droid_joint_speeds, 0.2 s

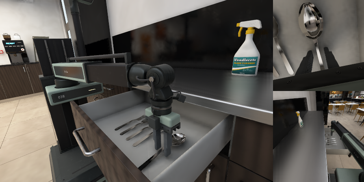R joints -11 244 0 -90 -79, 801 142 20, 0 0 -100, 100 0 0, 33. Torso joints 462. Camera 1064 -141 350, -78 56 -28, 60 79 -8

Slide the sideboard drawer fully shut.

[0.00, 0.001, 0.00, 0.00, 0.00, 0.70, 0.053]
